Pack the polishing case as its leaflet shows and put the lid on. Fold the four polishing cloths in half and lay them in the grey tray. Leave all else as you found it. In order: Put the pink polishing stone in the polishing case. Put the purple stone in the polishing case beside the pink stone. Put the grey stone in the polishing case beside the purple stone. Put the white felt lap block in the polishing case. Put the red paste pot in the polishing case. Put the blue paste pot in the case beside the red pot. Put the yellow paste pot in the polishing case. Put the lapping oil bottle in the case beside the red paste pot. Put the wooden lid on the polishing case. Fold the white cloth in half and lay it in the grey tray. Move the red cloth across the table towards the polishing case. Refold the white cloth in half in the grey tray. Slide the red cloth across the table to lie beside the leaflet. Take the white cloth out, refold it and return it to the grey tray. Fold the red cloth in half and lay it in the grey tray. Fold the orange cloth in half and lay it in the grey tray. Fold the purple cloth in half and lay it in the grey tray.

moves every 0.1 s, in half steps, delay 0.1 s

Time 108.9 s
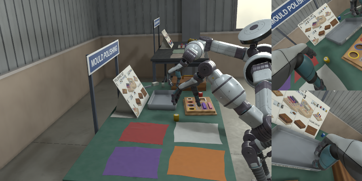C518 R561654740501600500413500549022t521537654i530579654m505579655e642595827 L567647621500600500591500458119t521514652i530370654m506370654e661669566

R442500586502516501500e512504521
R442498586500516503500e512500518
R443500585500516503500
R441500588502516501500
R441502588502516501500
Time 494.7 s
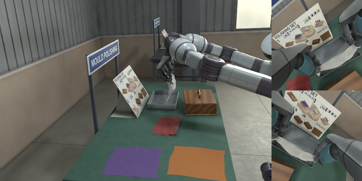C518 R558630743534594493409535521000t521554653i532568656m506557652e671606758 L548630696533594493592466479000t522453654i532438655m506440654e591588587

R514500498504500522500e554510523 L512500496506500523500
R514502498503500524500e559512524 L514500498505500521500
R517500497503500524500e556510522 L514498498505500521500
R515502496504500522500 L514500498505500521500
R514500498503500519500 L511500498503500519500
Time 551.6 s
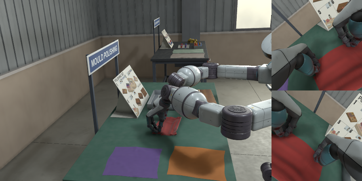C518 R532678643514599497403514519000t520553652i530564655m506562654e628629726 L521678601513599495594486468000t521449653i530434655m506436654e592621493

R474506499i500485493 L478506497501498498500t503478491i499516494m501508497
R466504496500496500500 L470506494500496500500t503477491
R457504495500496500500m500494497 L464506492500494500500
R453504494500496500500 L460504491m500505497
R450504494500496500500 L455504491500496500500
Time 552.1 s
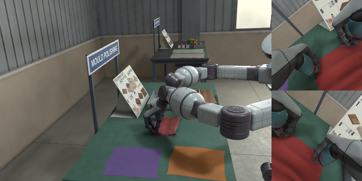C518 R526678643514599497402514516000t520553652i531563654m506561654e626629723 L516679600513599496594486470000t520448653i531438654m506440653e592621495

R450506492500494500500 L455504491500494500500i498513494
R451506493 L457504492499494502500t504478491
R455504495500496503500 L459504493499496502500
R463504496 L467504494499496502500
R472504498502498501500 L476504496
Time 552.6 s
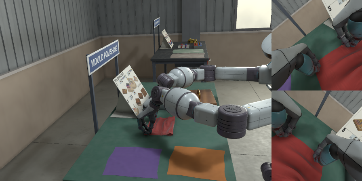C518 R515678641514599498402514512000t520553652i532562654m506561654e620630715 L506678598514599496595485474000t520448653i531438654m506440653e590622499

R484504499500498500500 L487504498
hold
hold
hold
hold
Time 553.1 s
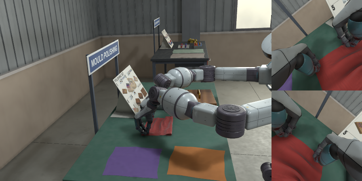C518 R511678641514599498402514511000t520553652i532562654m506561654e619630712 L503678598514599496596486475000t520448653i531438654m506440653e589623500

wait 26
R496506499 L494506498
R490506498 L490504498500498500500
R482506497500498500500 L482504497
R473506496 L476506496500498500500
R468506497500498500500 L470506494500498500500
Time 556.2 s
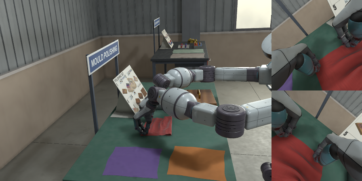C518 R509678640514599498402514510000t520553652i532562654m506561654e618630711 L501678598514599497596486476000t520448653i531438654m506440653e589623500

R463506496500496500500 L467506494500496500500
R462506495 L464506492
R460506494502496501500 L466506493499496502500
R460506494502496501500 L466506493499496502500
R460506494 L465506495499494502500
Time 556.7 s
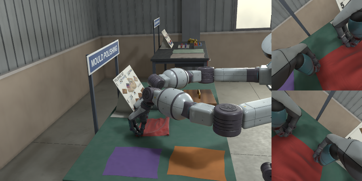C518 R501678639514599499401514507000t520553652i532562654m506561654e615630704 L494678596514599497597486478000t520448653i531438654m506440653e587623504

R459506496500496500500 L463506494
R459506496 L463506494500496500500
R457506495499496502500 L464506492500496500500
R460506494 L464506492500496500500
R462506495502496501500 L467506494499496502500
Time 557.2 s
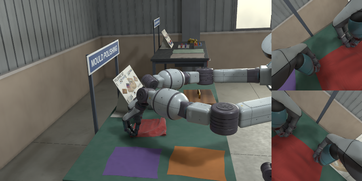C518 R491678638514599499401514504000t520553652i532562654m506561654e610630695 L486678595514599498597486481000t520448653i531438654m506440653e586624509

R466506496 L470506494499496502500
R472506495 L476506496
R478506497499498502500 L479506495
R486506500 L487506498500498500500
hold
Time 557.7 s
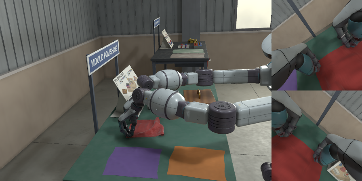C518 R485678637514599499401514502000t520553652i532562654m506561654e607629686 L480678594514599498598486483000t520448653i531438654m506440653e584624513

hold
hold
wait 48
R494504501 L496506499
R488506499502500501500 L491506499499500502500
R480506498 L484506499499498502500
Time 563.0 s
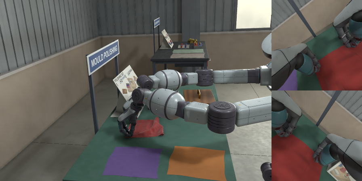C518 R484678637514599499401514502000t520553652i532562654m506561654e607629686 L480678594514599498598486484000t520448653i531438654m506440653e584624514

R472506495500498503500 L476506496500498503500
R462506495499496504500 L467506494499496504500
R457506495501496506500 L464506492500496507500
R453506494500496507500 L460506494500494507500
R451504493500496510500 L460506491501494508500
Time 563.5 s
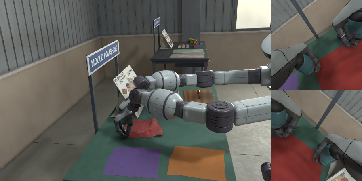C518 R477678636511599500401511499000t520553652i531562654m506561654e605629677 L474678593511599499598489486000t520448653i531438654m506440653e583625517

R451506493501496513500 L459506493502494511500
R453506494501496513500 L461506492501496513500
R459504496501496513500 L466506493499496512500
R466504496500496510500 L475506494499498509500
R475504497500498507500 L481506496500498507500
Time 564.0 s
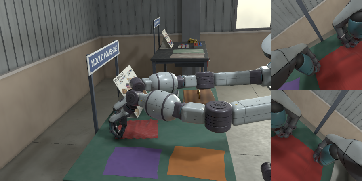C518 R466678635502600500400502496000t520553652i532562654m506561654e602627662 L465678591503600500599497490000t520448652i531438654m506440653e582626520

L490506498
L494506498
R496504499502500501500
hold
hold
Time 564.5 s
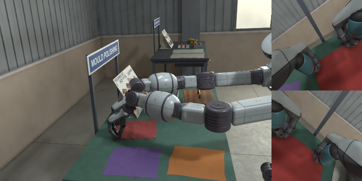C518 R464678634500600500400500495000t520554652i532562654m506561654e602626657 L463678591500600500600500491000t520448652i531438654m506440653e582626521

hold
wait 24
R500498500t504520492i498488495 L500500500t504479492i498512495m501504498
R504488501t503507496i498498498m500504499 L503492500t503492496i499501498m500495500
R510478502t502485500i499515501m500522503 L508482499t502513500i500483501m500483501
R518468505500502500500t502474502i500525501m500526503 L516472499t502526502i500471502m500469504
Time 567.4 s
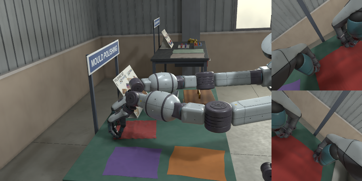C518 R464678634500600500400500495000t520554652i531564654m506563654e602626659 L463678591500600500600500491000t520447652i530436654m506438653e582626520

R531468507499504502500t502473502i500520501m500517500 L526468498t501527502i500480501m500478501
R542474510499506502500t500483501i499515500m500511498 L534472500i500487499m500487499
R549486514500508500500 L540482501500498500500
R549492514498508499500 L545490502e513490460
R551496514498508499500e521502575 L544494499e512490462
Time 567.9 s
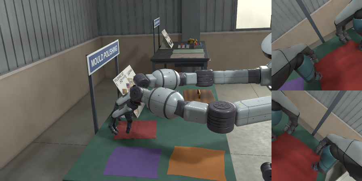C518 R472671636499600500400499499044t522526653i530590655m506590654e605628679 L470672591500600500600500491044t521474653i530410654m506410654e584624513

R553496515498508499500e522500569 L546494498500500500500e510492461
R552496512500508500500e521500564 L548498502
R550500513498508499500 L546502500
R545506509500506497500 L539508500
R537512506500504497500 L531514497
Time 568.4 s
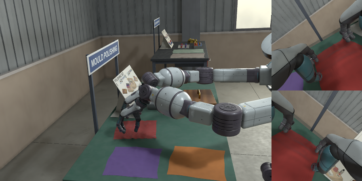C518 R485671639498600500400498506046t522525653i530591655m506591654e611629697 L482671591498600500600502492046t521475653i530409654m506409654e587623504

R526516501 L524516500
R517516500 L516516499
L507508500
R503504500
R500500500
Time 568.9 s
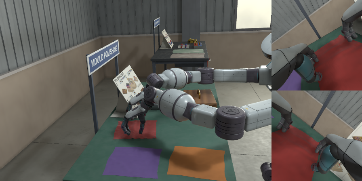C518 R491674640499600500400499508046t522525653i530591655m506591654e614631703 L487674591499600500600501492046t521475653i530409654m506409654e589625500

L500498500500498500500
hold
hold
hold
R500504500 L500506500
R501510498 L500512500
